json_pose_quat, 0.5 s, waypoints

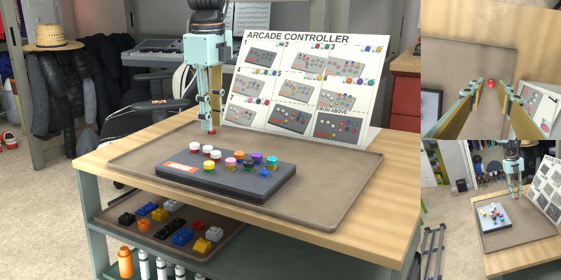R 958 338 46, 0 0 -100, 100 -1 0, 35. Camera 35 -286 418, 77 53 -36, 55 -83 -4
{"arm": {"position": [0.958, 0.338, 0.046], "rotation": [0.001, -0.710, -0.705, 0.002], "gripper": 0.035}}

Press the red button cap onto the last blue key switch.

{"arm": {"position": [0.959, 0.338, 0.031], "rotation": [0.000, -0.710, -0.704, 0.001]}}
